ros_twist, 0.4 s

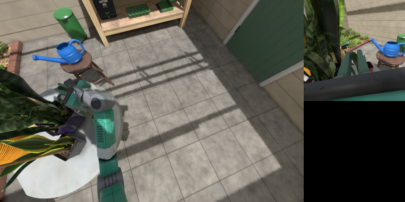R 452 420 824, 28 96 -8, 96 -27 12, 15. Camera 256 3 1222, 36 2 -93, 5 -100 0

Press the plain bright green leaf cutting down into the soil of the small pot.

twist: {linear: {x: 0.000, y: 0.001, z: 0.000}, angular: {x: 0.00, y: 0.00, z: 0.00}}
gripper: {position: 0.030}
